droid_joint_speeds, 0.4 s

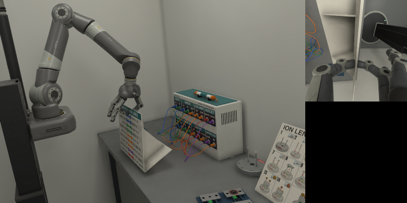R joints -34 21 -52 124 -132 -66 -20, 439 -38 273, -12 19 -97, -99 -1 12, 0, tips 0 -13 157, 30 95 176, 0 7 159, -30 94 176. Torso joints 961. Base. Camera 29 -1414 689, 36 90 -25, 91 -40 -11

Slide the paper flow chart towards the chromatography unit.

[0.17, 0.27, 0.15, -0.26, 0.20, -0.13, 0.01, 1.00, 0.000, 0.000, 0.000, 0.000, 0.000, 0.000, 0.000, 0.000, 0.000, 0.000, 0.000, 0.000, 0.000, 0.000, 0.000, 0.000]
